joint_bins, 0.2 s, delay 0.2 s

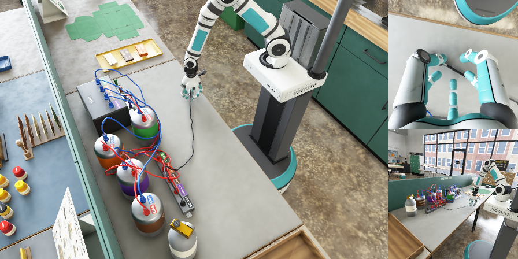R joints 33 41 121 0 18 -78, 417 -231 32, 0 0 -100, 71 71 0, 54, tips 0 -34 146, 33 -11 147, 20 28 147, -21 28 146, -34 -11 146. Torso joints 747. Base. Camera 1008 910 1285, -30 -56 -78, -88 47 0

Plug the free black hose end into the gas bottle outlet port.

128 131 126 128 127 128 33 128 133 128 122 129 128 125 124 128 131 123 128 133 130 128 128 128 128 128
